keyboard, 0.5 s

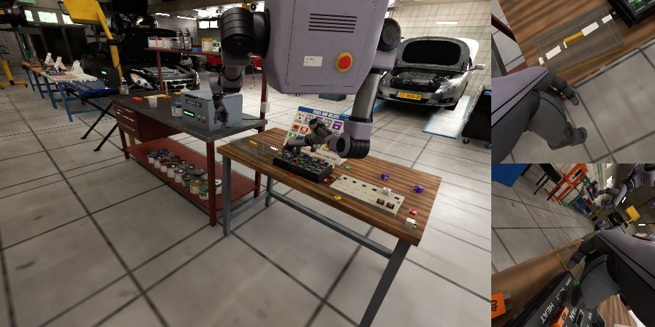R 260 534 1166, -20 93 32, -90 -30 32, 23, tips 15 20 124, 23 73 126, 5 44 74, -11 40 66, -27 37 59. L -141 413 1311, -27 82 -51, -57 -56 -60, 24, tips 15 -20 124, 23 -73 125, 5 -44 74, -11 -40 66, -27 -38 59. Base. Camera 631, 2 46 89, 100 -4 0

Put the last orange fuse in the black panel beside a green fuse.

R> d15 f20 s52 i30 q11 l11
